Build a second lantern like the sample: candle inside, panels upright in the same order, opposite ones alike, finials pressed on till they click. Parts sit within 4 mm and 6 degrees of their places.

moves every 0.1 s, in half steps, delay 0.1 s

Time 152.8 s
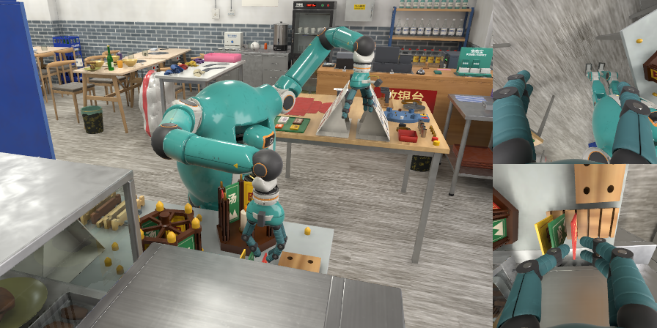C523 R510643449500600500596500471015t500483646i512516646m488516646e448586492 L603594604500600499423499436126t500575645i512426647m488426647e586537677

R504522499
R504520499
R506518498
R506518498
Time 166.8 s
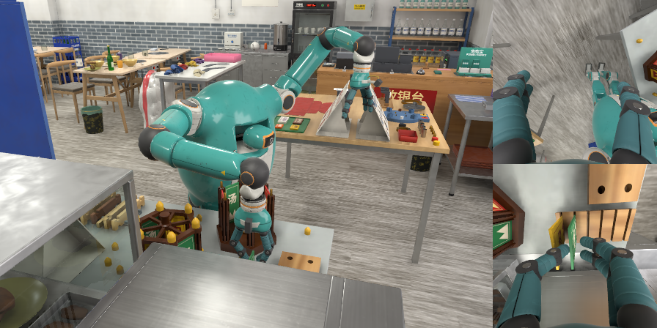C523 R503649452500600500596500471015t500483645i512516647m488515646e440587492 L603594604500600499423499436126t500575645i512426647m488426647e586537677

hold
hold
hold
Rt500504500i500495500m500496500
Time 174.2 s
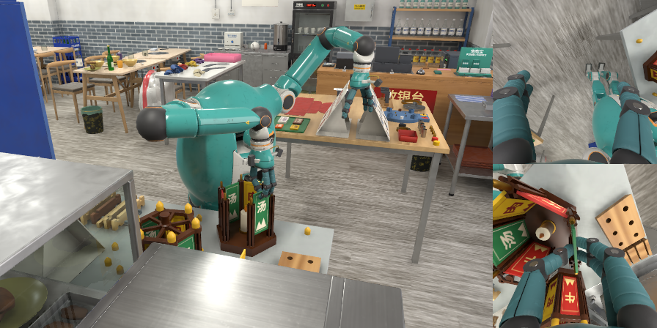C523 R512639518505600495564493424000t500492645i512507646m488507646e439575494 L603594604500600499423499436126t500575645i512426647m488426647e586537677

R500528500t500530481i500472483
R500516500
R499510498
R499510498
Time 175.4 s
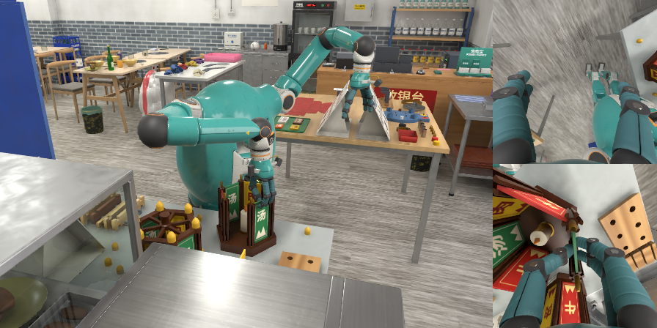C523 R512644518505600495564493424001t500490646i512508647m488509647e440578493 L603594604500600499423499436126t500575645i512426647m488426647e586537677

Rt500497499i500503499m500503499
Rt500494499i500507499m500506499
Rt500493500i500506500
Rt500496500m500504500
Rt500498501
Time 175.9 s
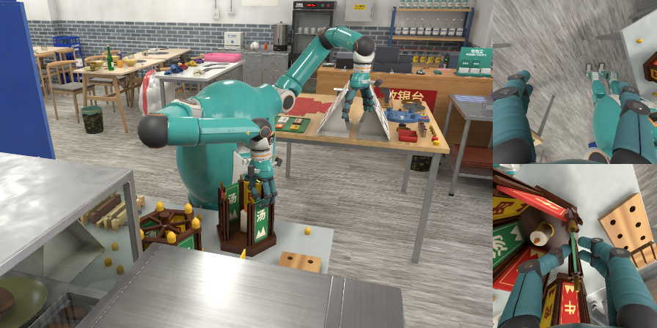C523 R512645518505600495564493424013t500484645i512514646m488514646e440578493 L603594604500600499423499436126t500575645i512426647m488426647e586537677

hold
R500492500
R500478500
R499462498
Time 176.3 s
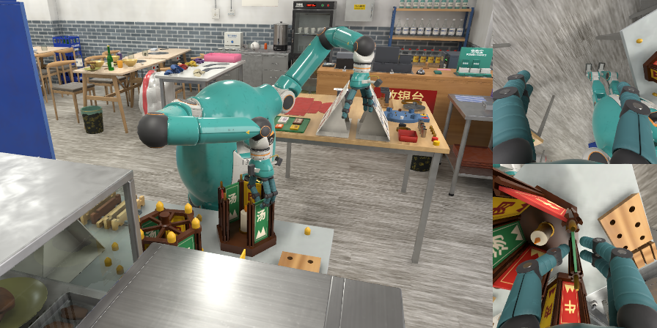C523 R512642518505600495564493424015t500483646i512515647m488515646e440577493 L603594604500600499423499436126t500575645i512426647m488426647e586537677

R499452498500496500500
R496446483501490502500
R490448461502484503500
R484454436501480502500
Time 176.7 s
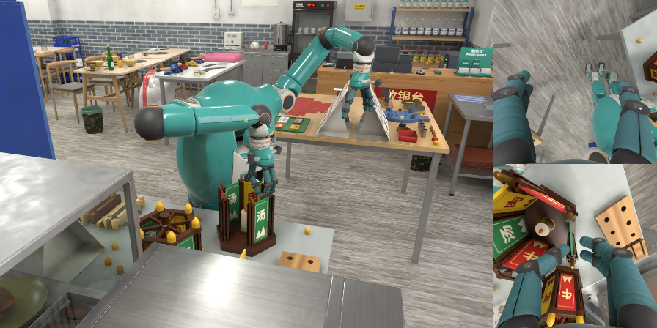C523 R510631514505600496569494428015t500483646i512515647m488515646e436572495 L603594604500600499423499436126t500575645i512426647m488426647e586537677

R480466420501480502500
R476476410501480502500
R475486406501480502500e471496507
R477498405501478504500
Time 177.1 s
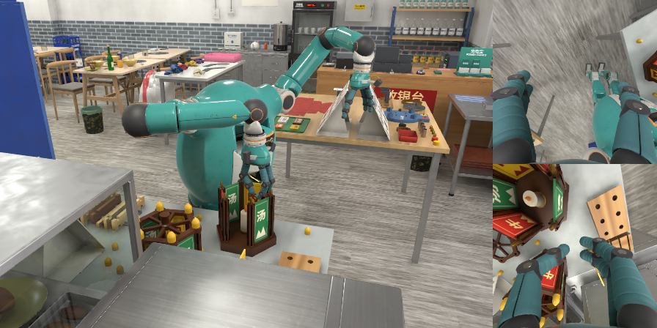C523 R505625495504600498580495440015t500483646i512515647m488515646e428572496 L603594604500600499423499436126t500575645i512426647m488426647e586537677

R478510406499478503500
R478520406499478503500
R478524404499478503500
R482530409501480502500
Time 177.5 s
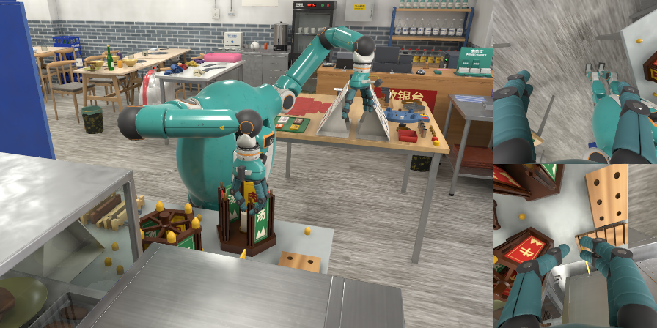C523 R500629474502600499589498454015t500483646i512515647m488515646e427575496 L603594604500600499423499436126t500575645i512426647m488426647e586537677

R483534410501482502500
R486536418499482503500
R487538431498482501500
R492534452498486501500
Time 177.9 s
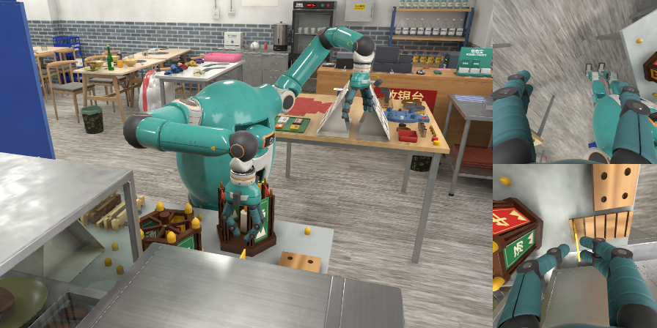C523 R496637457501600501594500466015t500483646i512515647m488515646e431580494 L603594604500600499423499436126t500575645i512426647m488426647e586537677

R495526475498490501500
R499516491498494501500
R499508498
hold
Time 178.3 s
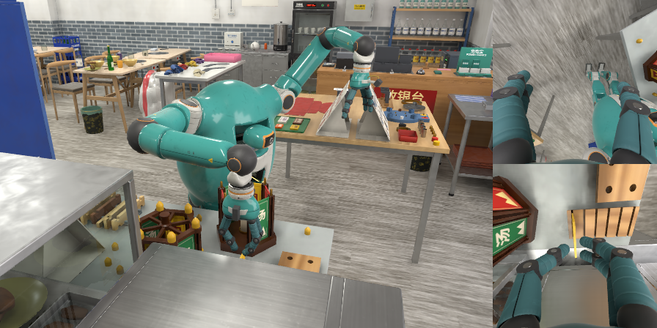C523 R495641453500600500596500471015t500483646i512515647m488515646e432582494 L603594604500600499423499436126t500575645i512426647m488426647e586537677

hold
hold
R498510501
R497520502e496500501
R497524502
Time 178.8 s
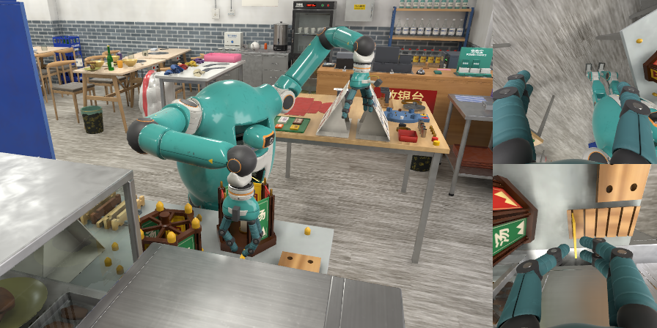C523 R495642454500600500596500471015t500483646i512515647m488515646e432582494 L603594604500600499423499436126t500575645i512426647m488426647e586537677

R498520501
R498520501
R497520502
R497518502
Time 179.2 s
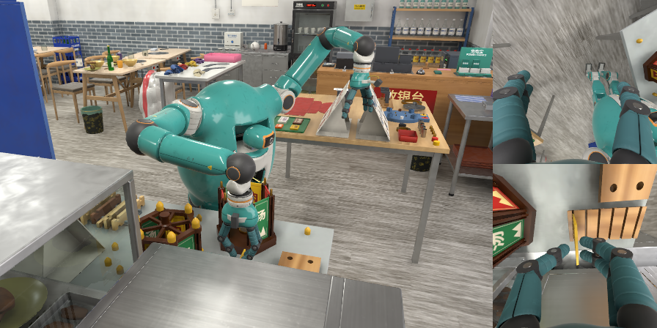C523 R495647454500600500596500471015t500483646i512515647m488515646e431583493 L603594604500600499423499436126t500575645i512426647m488426647e586537677

R497516499
R500510500
hold
R500500500
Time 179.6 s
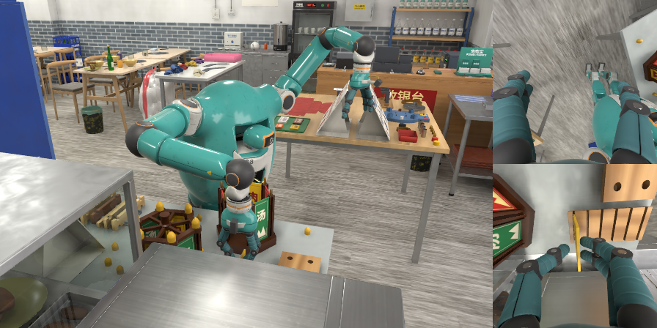C523 R494650454500600500596500471015t500483646i512515647m488515646e431584493 L603594604500600499423499436126t500575645i512426647m488426647e586537677

hold
Rt500505500i500496500m500497501
Ri500495500m500496501
Rt500506500i500495500m500496500
Rt500506500i500495500m500494500
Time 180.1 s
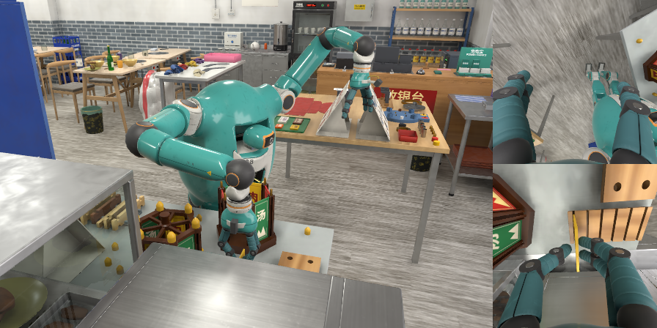C523 R494650454500600500596500471007t500488646i512511647m488512647e431584493 L603594604500600499423499436126t500575645i512426647m488426647e586537677

Rt500505500i500495500m500494500
Rt500505500i500495500
Rt500506497i500495498m500495498
Rt500519490i500486493m500486493
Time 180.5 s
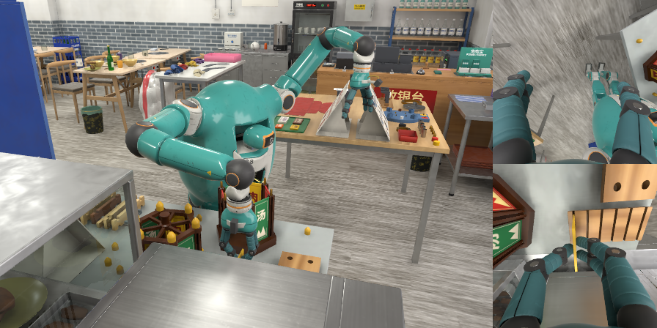C523 R494650454500600500596500471001t500491647i512509647m488509648e431584493 L603594604500600499423499436126t500575645i512426647m488426647e586537677

Rt500529480i500477487m500477487
Rt500532477i500475485m500475485
R500498500t500532478i500475485m500475485
R500484500t500531479
R500466500i500475486
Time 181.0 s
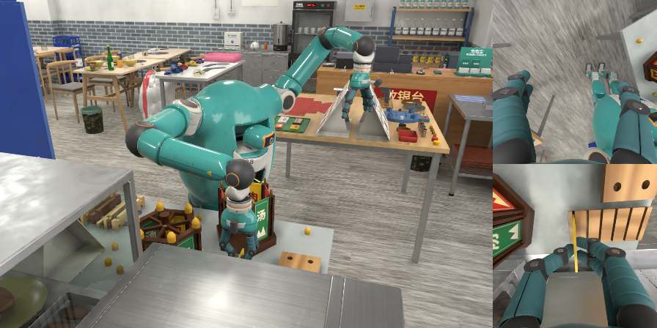C523 R494649454500600500596500471000t500493645i512507646m488508646e431584493 L603594604500600499423499436126t500575645i512426647m488426647e586537677

R504454502
R507450507
R527450523
R547454541
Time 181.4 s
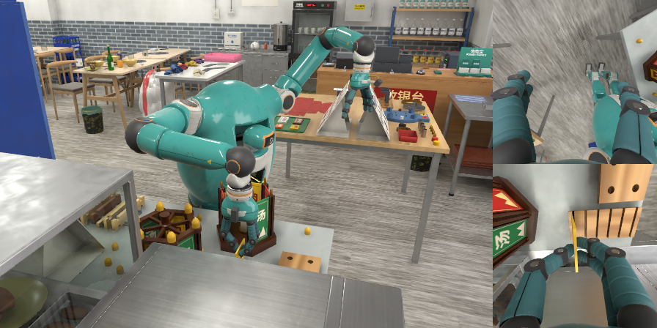C523 R496639455500600500596500470000t500493645i512507646m488507646e432580494 L603594604500600499423499436126t500575645i512426647m488426647e586537677

R562460557e535480498
R569468562e540482499
R565480560e542490498
R555490552e538496499
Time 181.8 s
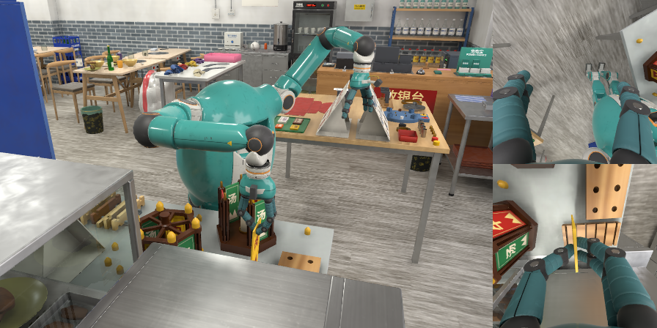C523 R509631467500600500596500471000t500493645i512507646m488507646e440577493 L603594604500600499423499436126t500575645i512426647m488426647e586537677

R541498540e531498499
R528498527
R513500513
hold
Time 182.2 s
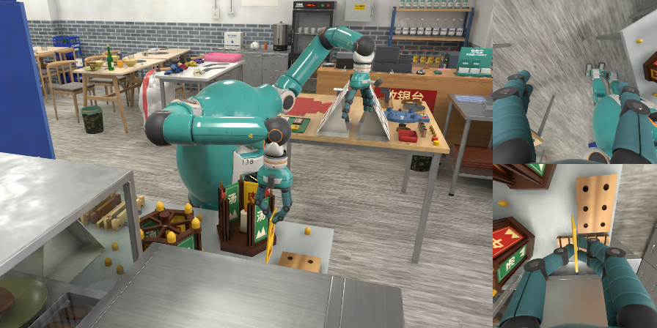C523 R517631475500600500596500471000t500493645i512507646m488507646e445577493 L603594604500600499423499436126t500575645i512426647m488426647e586537677

R500500500
hold
B499501499
B496505490
B489512474
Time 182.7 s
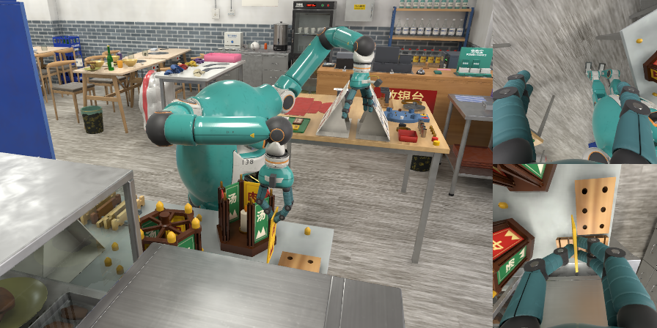C523 R517630475500600500595500470000t500493645i512507646m488507646e444577494 L603594604500600499423499436126t500575645i512426647m488426647e587537677

B482521456
B476528444
B474531438
B475530438
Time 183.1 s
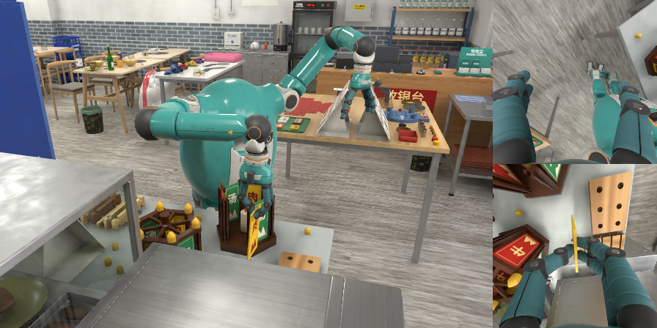C523 R500630485500600500590500457000t500493645i512507646m488507646e428577517 L602594601500600500415500448126t500575645i512426647m488426647e597537674

B478526446
B483520459
B490511476
hold
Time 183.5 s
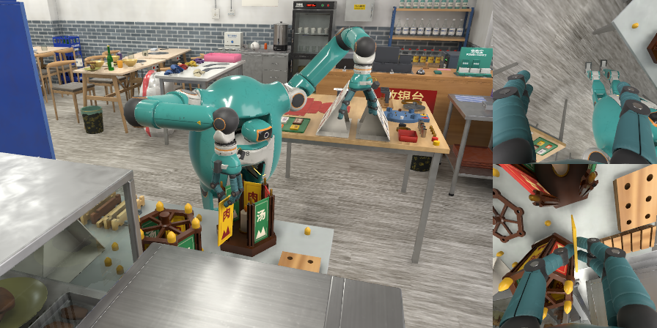C523 R483630498500600500583500444000t500493645i512507646m488507646e418577537 L602594597499600499408499461126t500575645i512426647m488426647e606537671

hold
hold
hold
hold
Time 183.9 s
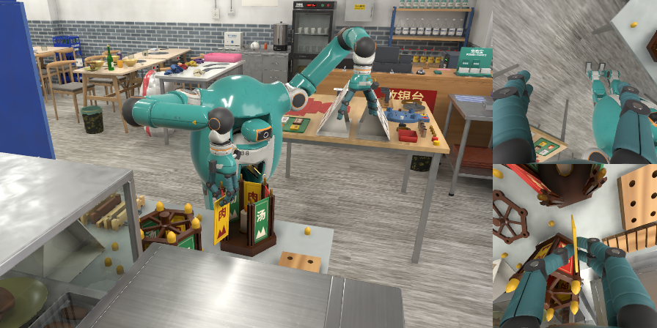C523 R482631497500600500583500444000t500493645i512507646m488507646e418577536 L601594596500600500408500461126t500575645i512426647m488426647e606537671

hold
hold
hold
R500498500500506500500
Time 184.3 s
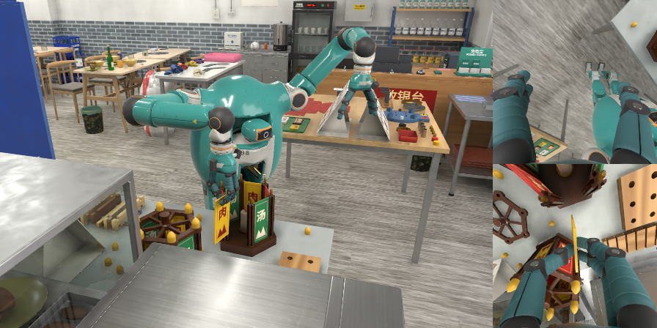C523 R482630498500600500583500444000t500493645i512507646m488507646e418577536 L601594597499600499408499461126t500575645i512426647m488426647e606537671

R501496502500512500500
R502494503499520498500
R502490503499526498500
R503480508497530499500
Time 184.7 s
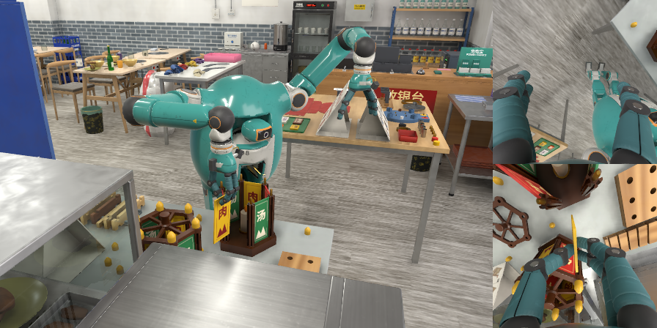C523 R482629498500600499576499435000t500493645i512507646m488507646e418576536 L601594597499600499408499461126t500575645i512426647m488426647e606537671

R506472513498532501500
R510462518500534500500
R511454519499536498500
R512444521497536499500
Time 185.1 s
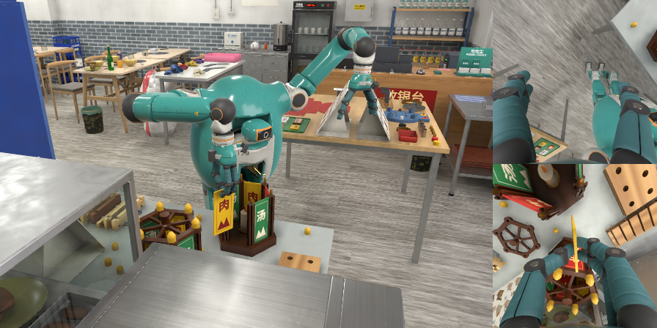C523 R484623501500600499558499418000t500493645i512507646m488507646e418572537 L601594597499600499408499461126t500575645i512426647m488426647e606537671

R514440524499534498500
R515444526500534500500
R513450523500534500500e512468507
R513456520499534498500
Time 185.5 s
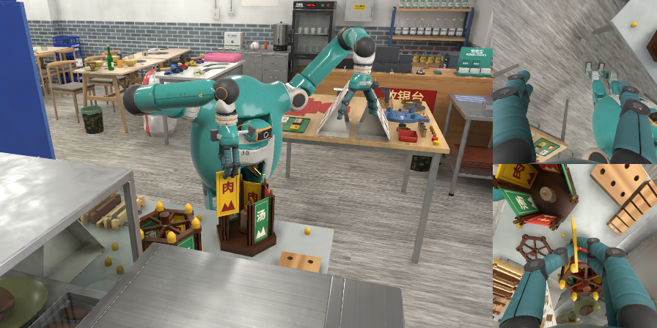C523 R487610506500600497534497406000t500493645i512507646m488507646e420566538 L601594597500600500408499461126t500575645i512426647m488426647e606537671

R512460518497536499500
R512468518500534500500t500530480i500474485m500474485
R511474517500534500500
R511482512497534499500
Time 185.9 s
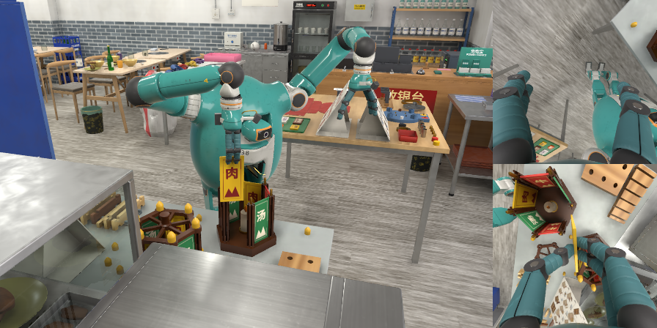C523 R490602510500600496508496400000t500493645i512507646m488507646e422562539 L601594597500600500408499461126t500575645i512426647m488426647e606537671

R511488512497534499500
R511496512499532498500
R512502514500530500500
R511508512500526500500
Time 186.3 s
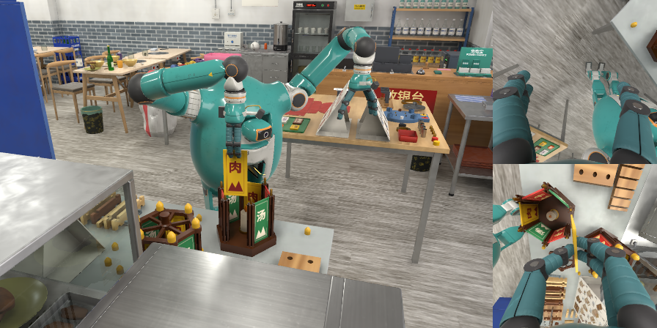C523 R492600513500600495483495402000t500493645i512507646m488507646e424560539 L601594597500600499408499461126t500575645i512426647m488426647e606537671

R508514509499522498500
R505518504499518498500
R501516502500510500500
R501510502500504500500
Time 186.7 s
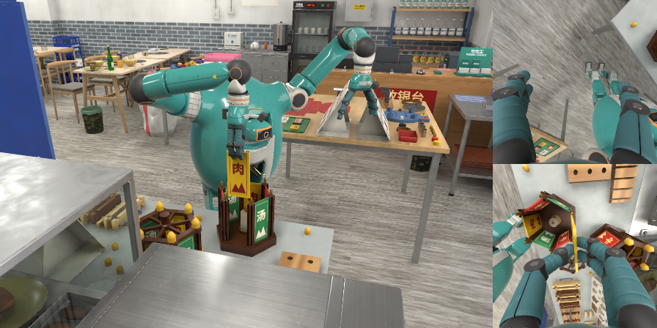C523 R494603515500600494468495405000t500493645i512507646m488507646e424561539 L601594597499600499408499461126t500575645i512426647m488426647e606537671

hold
hold
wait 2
R499500498
hold
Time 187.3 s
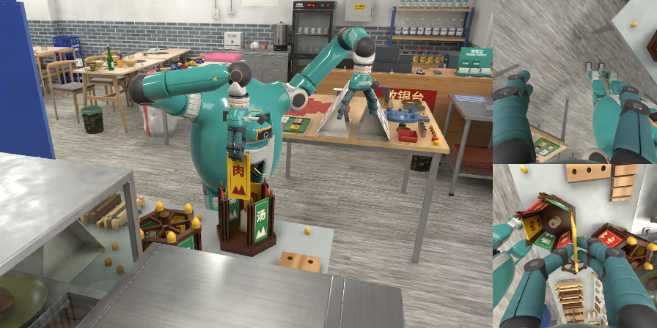C523 R494604515500600494467494406000t500493645i512507646m488507646e424561539 L601594597499600499408499461126t500575645i512426647m488426647e606537671

hold
hold
R500502500
R497506499
R497508499
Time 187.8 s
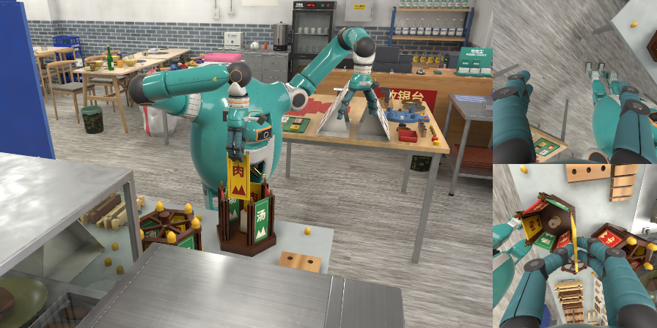C523 R494604515500600494467495406000t500493645i512507646m488507646e423562539 L601594597499600499408499461126t500575645i512426647m488426647e606537671

R498510501
R498510501
R500510500
R500510500
